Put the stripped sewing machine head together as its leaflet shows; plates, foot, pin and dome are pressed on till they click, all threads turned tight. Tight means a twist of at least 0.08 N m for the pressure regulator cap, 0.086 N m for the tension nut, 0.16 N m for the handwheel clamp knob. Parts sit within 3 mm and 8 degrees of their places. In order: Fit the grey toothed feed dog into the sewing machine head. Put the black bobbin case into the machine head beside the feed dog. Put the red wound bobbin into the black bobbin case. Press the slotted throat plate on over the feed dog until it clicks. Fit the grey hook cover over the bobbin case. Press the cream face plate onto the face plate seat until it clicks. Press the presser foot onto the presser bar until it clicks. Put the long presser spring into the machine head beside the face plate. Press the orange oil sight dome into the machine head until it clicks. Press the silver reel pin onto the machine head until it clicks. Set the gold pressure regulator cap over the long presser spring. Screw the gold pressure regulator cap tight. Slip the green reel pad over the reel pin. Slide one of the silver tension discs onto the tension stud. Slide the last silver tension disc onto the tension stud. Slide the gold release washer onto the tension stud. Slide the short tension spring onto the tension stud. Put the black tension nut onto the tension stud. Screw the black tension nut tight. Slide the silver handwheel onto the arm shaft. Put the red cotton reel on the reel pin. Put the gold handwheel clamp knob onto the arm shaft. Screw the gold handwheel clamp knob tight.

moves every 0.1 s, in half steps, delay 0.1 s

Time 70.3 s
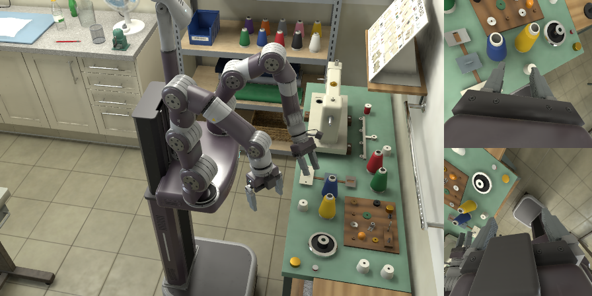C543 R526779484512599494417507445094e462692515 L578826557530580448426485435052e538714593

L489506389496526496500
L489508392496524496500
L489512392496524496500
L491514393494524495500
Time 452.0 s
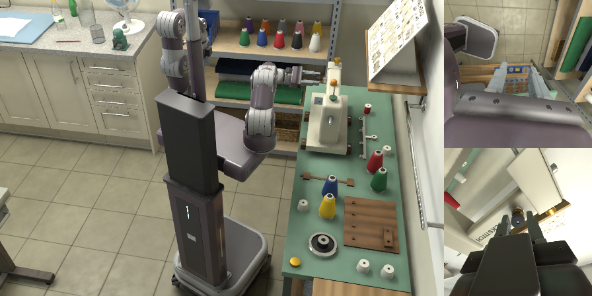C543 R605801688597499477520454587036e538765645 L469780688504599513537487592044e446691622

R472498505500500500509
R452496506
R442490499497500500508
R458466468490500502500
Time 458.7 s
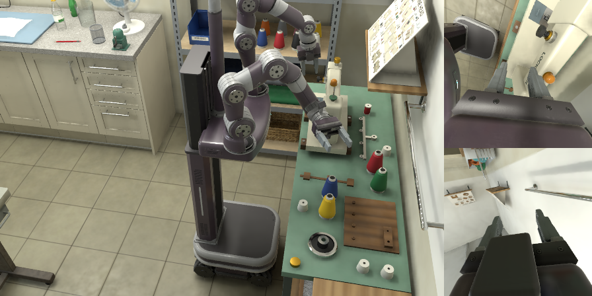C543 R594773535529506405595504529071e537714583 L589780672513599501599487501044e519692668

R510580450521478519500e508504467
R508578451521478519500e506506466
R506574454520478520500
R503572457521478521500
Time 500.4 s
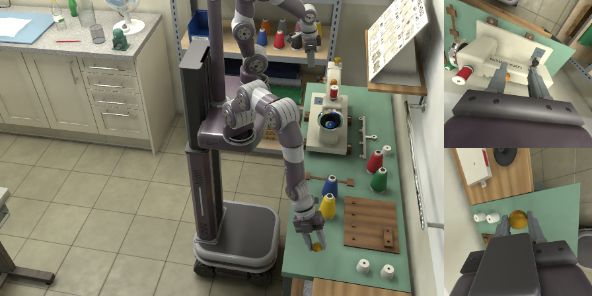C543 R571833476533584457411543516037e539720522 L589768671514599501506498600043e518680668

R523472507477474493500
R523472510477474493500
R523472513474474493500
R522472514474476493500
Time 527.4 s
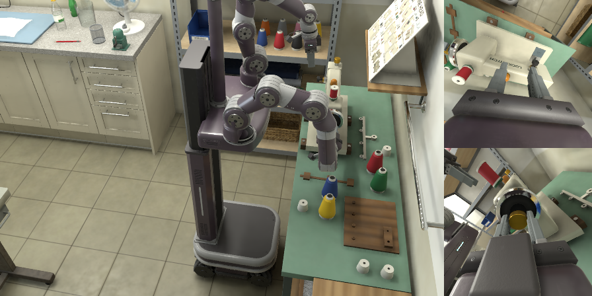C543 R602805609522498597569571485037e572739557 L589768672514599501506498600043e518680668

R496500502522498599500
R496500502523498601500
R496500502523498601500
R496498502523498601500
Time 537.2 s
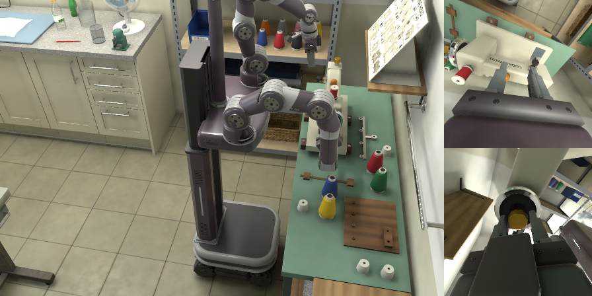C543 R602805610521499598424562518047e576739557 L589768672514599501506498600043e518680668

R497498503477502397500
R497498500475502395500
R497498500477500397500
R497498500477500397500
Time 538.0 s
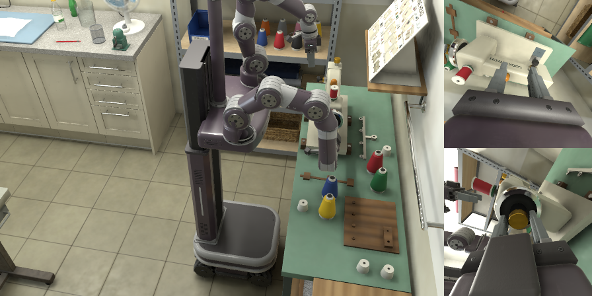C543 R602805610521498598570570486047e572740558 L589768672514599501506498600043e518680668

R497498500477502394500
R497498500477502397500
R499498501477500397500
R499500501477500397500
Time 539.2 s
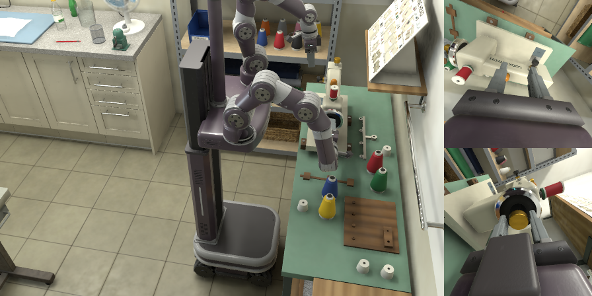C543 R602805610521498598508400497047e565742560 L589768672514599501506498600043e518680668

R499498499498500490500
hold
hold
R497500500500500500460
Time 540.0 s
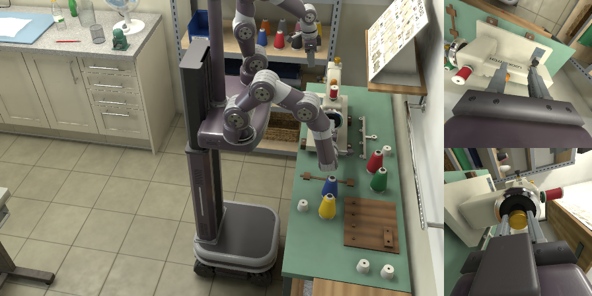C543 R602805610521498598503400497036e565742560 L589768672514599501506498600043e518680668

R497500500512500562500
R497500500518500588500
R497500500521498596500
R497500500522498599500
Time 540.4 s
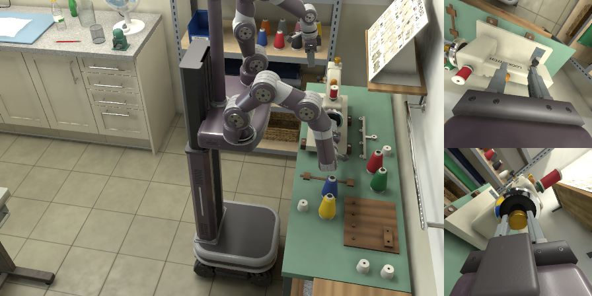C543 R602805610521498598549414488036e567742559 L589768672514599501506498600043e518680668

R497500500520498598500
R497500500520498598500
R497500500522498599500
R497500500520498598500
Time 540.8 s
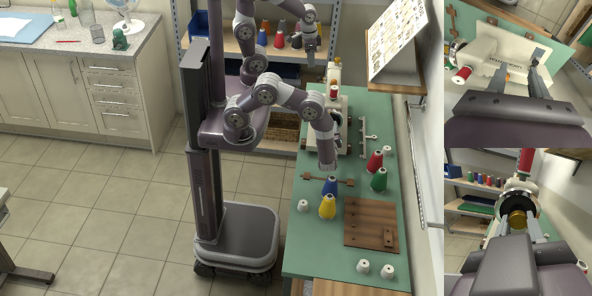C543 R602805610522498598593472478036e569741559 L589768672514599501506498600043e518680668

R496500502521498596500
R496500502521498596500
R496500502523498598500
R496500502523498598500
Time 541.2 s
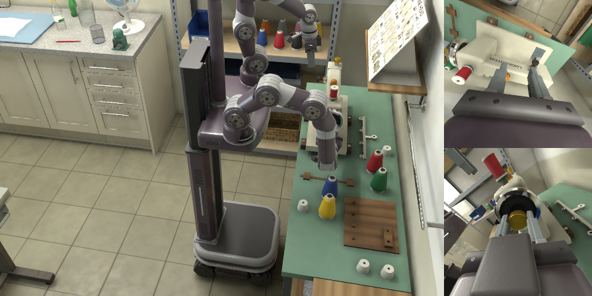C543 R602805610523498597582554482036e572739558 L589768672514599501506498600043e518680668

R496500502521498596500
R496500502523498598500
R496500502523498598500
R496498502523498598500
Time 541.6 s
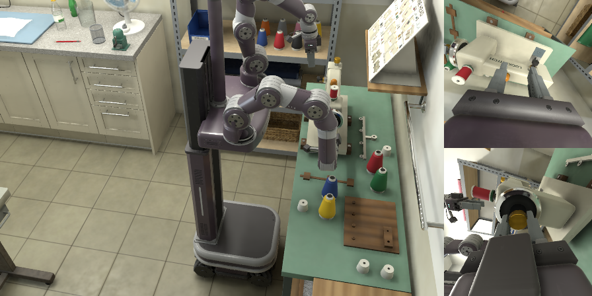C543 R602805610523499597525597495036e574739557 L589768672514599501506498600043e518680668

R496498502524498599500
R496498502525498602500
R499498501525500602500
R499498501523500601500
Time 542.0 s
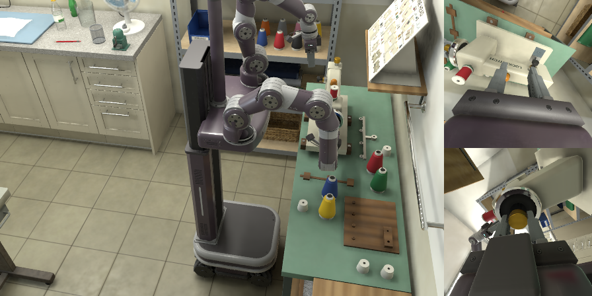C543 R602805610522499598463592509037e575739557 L589768672514599501506498600043e518680668

R496500502523500601500
R497500503518500580500
R499500501508500542500
hold
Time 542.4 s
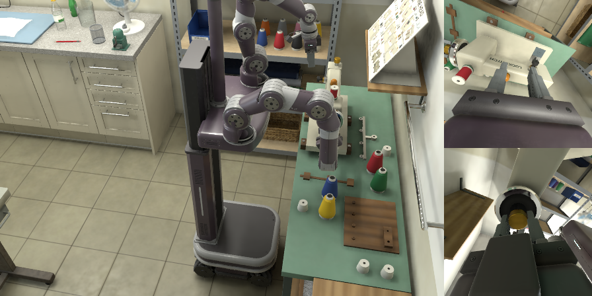C543 R602805610522499598417552519037e576738557 L589768672514599501506498600043e518680668

hold
R496498502500500503510
R496498502500500503509
hold
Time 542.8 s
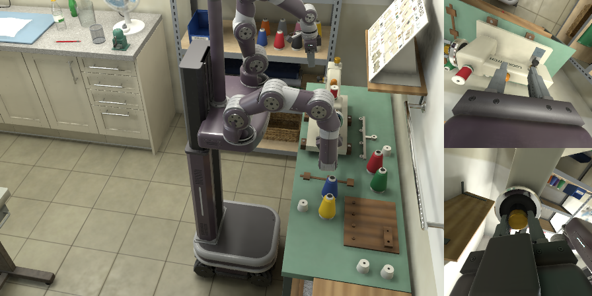C543 R602805610522499598416551519047e576738557 L589768672514599501506498600043e518680668

hold
hold
R500500500
hold
hold
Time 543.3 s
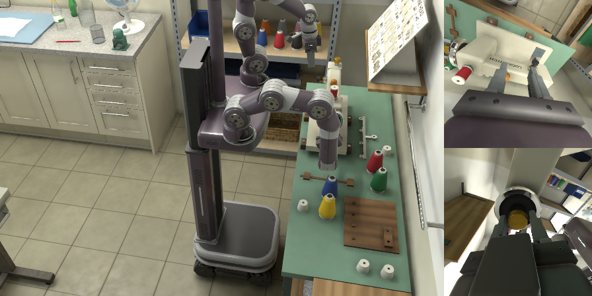C543 R602805610522499598416550519046e576738557 L589768672514599501506498600043e518680668

hold
R494498489
R491498474
R489498453
R485498436501502501500
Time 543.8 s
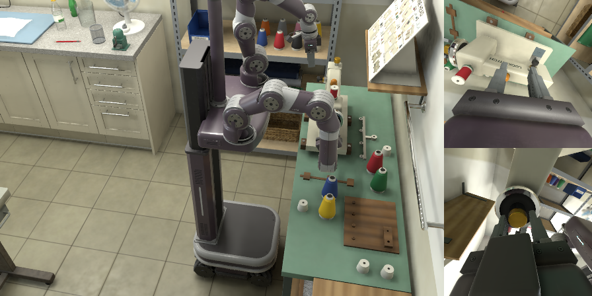C543 R602805607522499598416551519046e576738555 L589768672514599501506498600043e518680668

R489498428503514503500
R496498427505526507500
R498498424505530510500
R497498425505532510500
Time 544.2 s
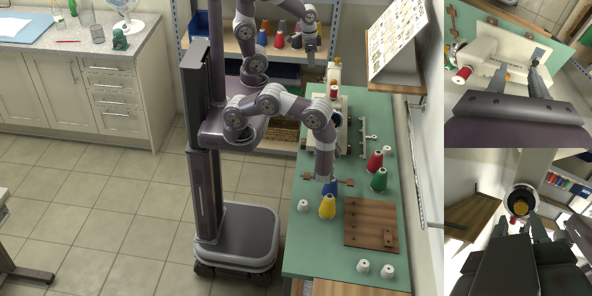C543 R600805590534498594417547531046e569739540 L589768672514599501506498600043e518680668

R497500425505534510500
R497500425505532510500
R497498428503530508500
R496498438502528507500
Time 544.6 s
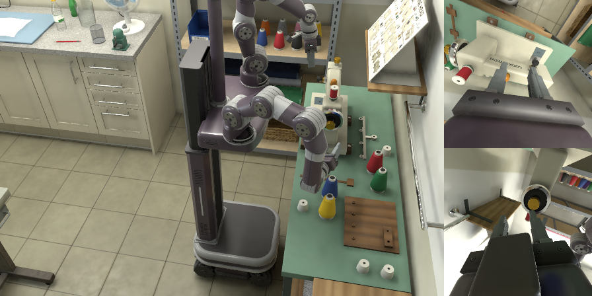C543 R600805575554498584423540550046e562738531 L589768672514599501506498600043e518680668

R496500453502522507500
R497500468502514504500
R497498482501508501500
R499498489501506501500
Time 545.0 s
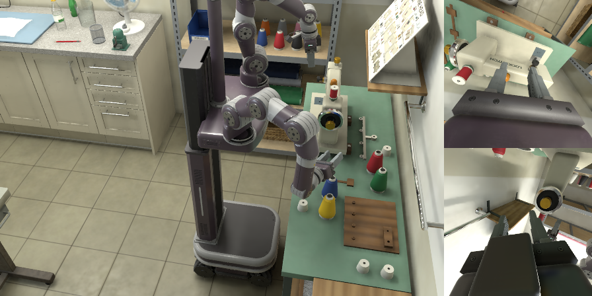C543 R599805564567499574431536563046e556737525 L589768671514599501506498600043e518680668

R498498496
hold
hold
hold
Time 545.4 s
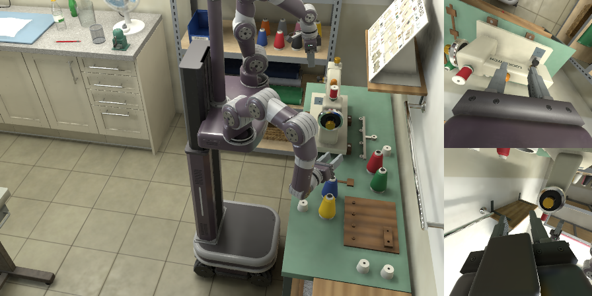C543 R599805563569499572432535565046e555737524 L589768671514599501506498600043e518680668

hold
hold
hold
hold
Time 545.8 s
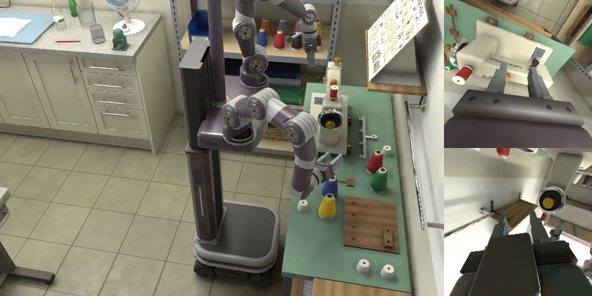C543 R599805563569499572432535565046e555737524 L589768671514599501506498600043e518680668

hold
hold
hold
hold
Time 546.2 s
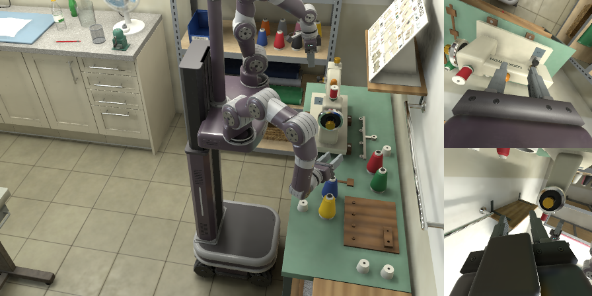C543 R599805563569499573432535565046e555737524 L589768671514599501506498600043e518680668

done
